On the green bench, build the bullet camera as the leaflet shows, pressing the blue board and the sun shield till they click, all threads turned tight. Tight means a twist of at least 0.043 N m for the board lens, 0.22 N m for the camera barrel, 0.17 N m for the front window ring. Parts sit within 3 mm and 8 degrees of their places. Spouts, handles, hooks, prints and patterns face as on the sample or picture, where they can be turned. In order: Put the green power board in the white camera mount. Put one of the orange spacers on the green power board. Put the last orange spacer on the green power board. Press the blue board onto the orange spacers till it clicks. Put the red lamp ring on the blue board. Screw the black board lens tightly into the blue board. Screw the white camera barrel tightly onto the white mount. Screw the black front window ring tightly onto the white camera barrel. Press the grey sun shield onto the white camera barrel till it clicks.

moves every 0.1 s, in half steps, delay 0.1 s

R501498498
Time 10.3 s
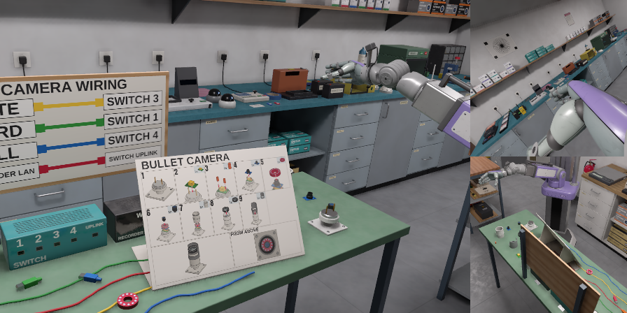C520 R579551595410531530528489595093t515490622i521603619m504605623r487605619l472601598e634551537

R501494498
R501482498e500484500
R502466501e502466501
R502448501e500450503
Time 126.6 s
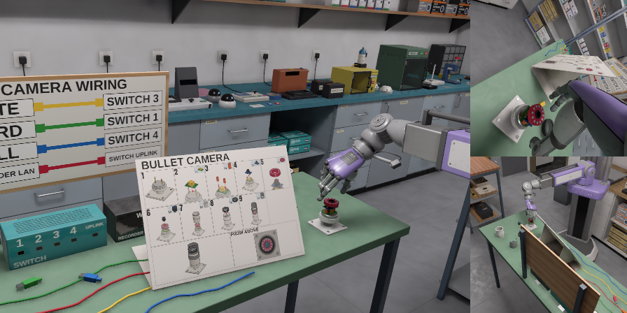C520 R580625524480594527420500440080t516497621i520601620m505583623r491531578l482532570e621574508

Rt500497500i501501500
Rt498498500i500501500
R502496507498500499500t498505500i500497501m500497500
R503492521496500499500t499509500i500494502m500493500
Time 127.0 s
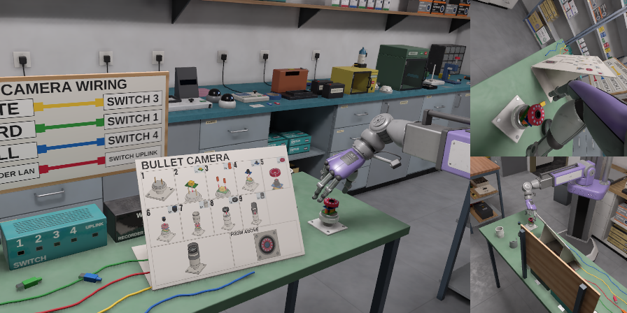C520 R580625524480594527420500440093t516490622i524603619m506605623r491531578l482532570e621574508

R506492542488504495500t500511500i500491503m500490500
R508496565482508490500t500510500i500490503m500489500
R511510583476512485500t500510500i500490502m500489500
R516530592472514481500t500510500i500490501m500489500
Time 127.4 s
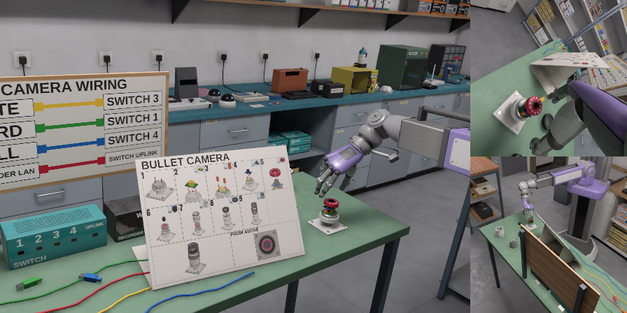C520 R581624531483596521419499442077t515502622i524594622m506594623r491531578l482532570e620573517

R521544583472516481500t500509500i500489501m500489500
R522550564476514482500t500506500i500489500m500489500
R522542539483510486500t500505500i500490500m500489500
R514532520t500505500m500494500
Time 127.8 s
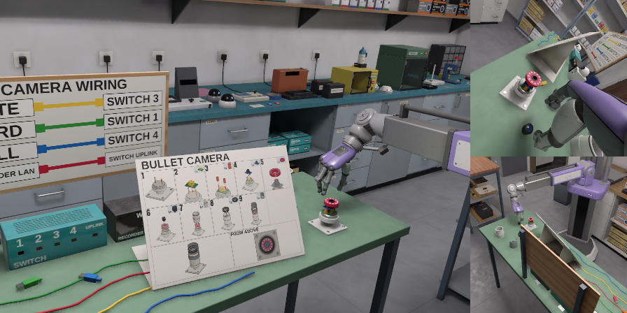C520 R585631546496600504413499450052t515513622i524580623m506580623r491531578l482532570e618579538

R508518506497502497500t500507500i500495500m500496500
Rt500504500
Rt500500499i500496499m500496499r500500498l501500500
Rt500497500i500500499m500499500r501500500l501500501
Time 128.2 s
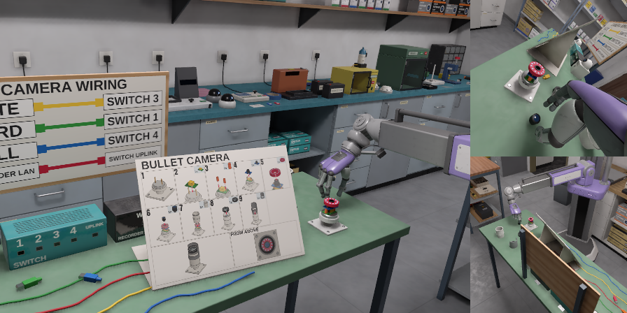C520 R587636548500600500412499452039t515519623i524573623m506573623r491531578l482532570e619583542

Rt500501500i500501500
Rt500502500
Rt500506499i500499500m500498499r500500498l500500499
Rt500503500i500499500m500500499r499500499l500501500
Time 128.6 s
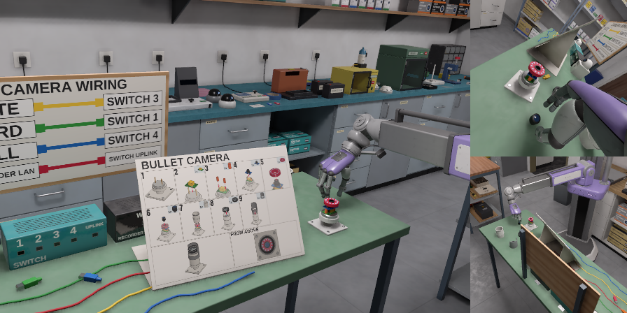C520 R587636548500600500412500452038t515519622i524572623m506572623r492531579l482532570e619583542

Rt500502500i500501500m500501500
Ri500501500
Rl500500501
R501500498
R504508495
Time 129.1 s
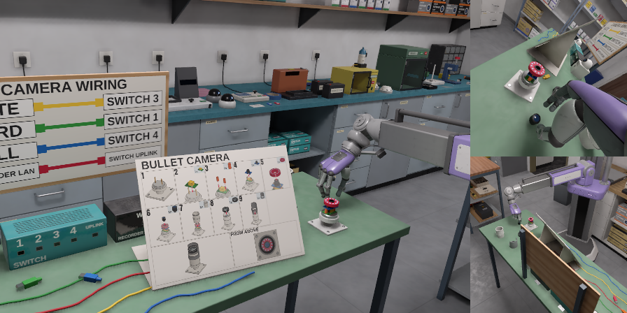C520 R587636548500600500412500452035t515522622i524572623m506572623r491531578l481532570e619583542

R505520494
R505532494
R504536495
R503532497
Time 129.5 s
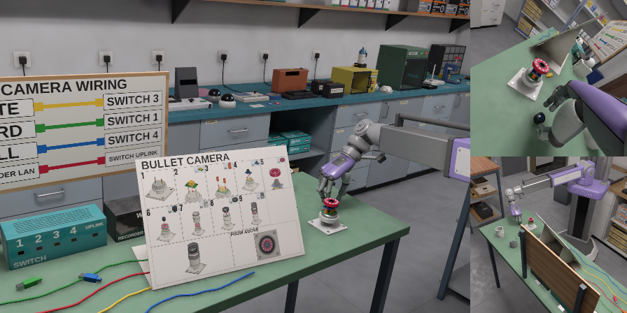C520 R587641547500600500412499452035t515522622i524572623m506572623r491531578l481532570e619586541

R501522498
hold
R501502498
hold
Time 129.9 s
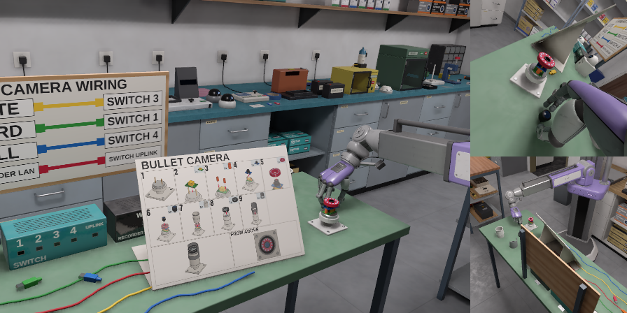C520 R587645547500600500412499452035t515522622i524572623m506572623r491531578l481532570e619590541

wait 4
R500498500t500504500i500498500m500496500
Rt500505500i500496500m500495500
R500496500t499505500m500495500
Rt499504500i500496500m500495500
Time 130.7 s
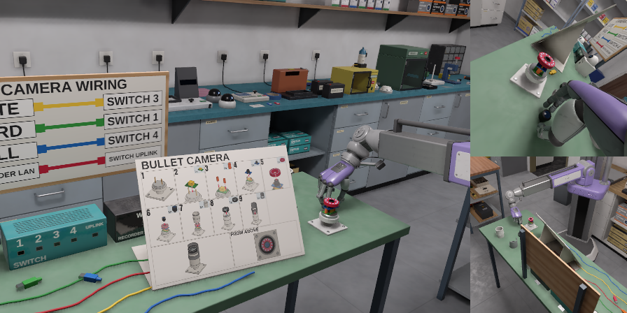C520 R587645547500600500412500452029t516525622i524570623m506569623r491531578l481532570e619590541

Rt500504500i500496500m500495500
Rt500504500i500496500m500495500
Rt500504500i500496500m500495500
Rt500505500i500496500m500495500
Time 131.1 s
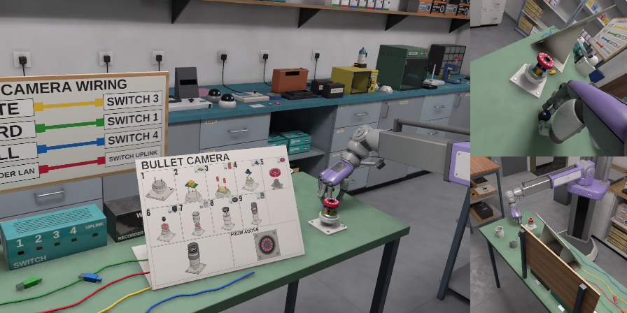C520 R587645547500600500412500452018t515530622i524565623m506563623r491531578l481532570e619590541

Rt500500499i500496500m500500499
Rt500503499i500499500m500498499
Rt501508497i499498499m500496498r500499498l501500499
Rt501511497i499497499m500494498r501499496l502499496
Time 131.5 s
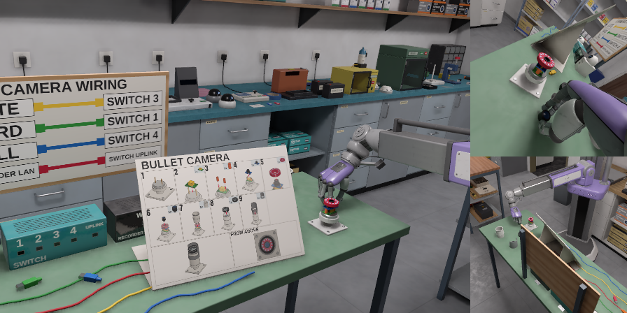C520 R587645547500600500412500452016t515530622i524562623m506562623r491531578l481532570e619590541

hold
Rr500499496l502500496
Rr500499496l502500496
Ri500496499r500499496l501499496
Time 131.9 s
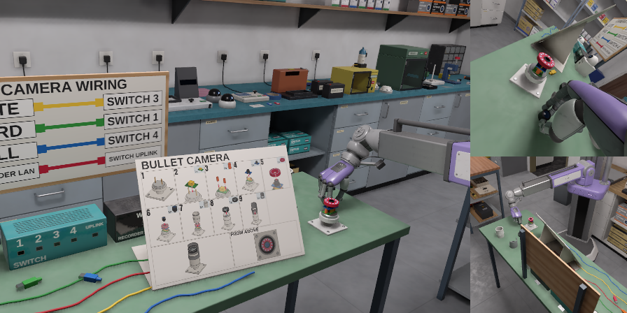C520 R587645547500600500412500452014t515532622i523563623m506561623r492530574l483531565e619590541

Rr500499496l501499496
Rr500499496l500499496
Ri499496499m500494498r500499496
R501496498t501510497r500499496l500500498
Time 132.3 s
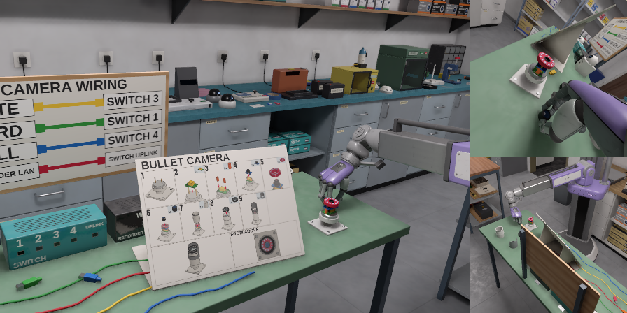C520 R587645547500600500412500452014t515532622i524563623m506561623r492529569l483530560e619590541

R501484498i499495499r500500496l500501498
R500468497501496498500
R495448488501484498500r500500497
R487434473500468500500t501511496r500500497
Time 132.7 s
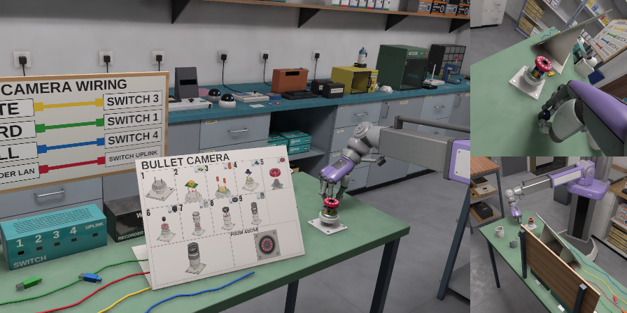C520 R587641547500600500413500451014t515532622i524563623m506561623r492528566l483531557e619588541

R481426455500452500500
R477426438500442500500t501512496m499493497
R480432425500438500500i499494499
R481442418499438502500
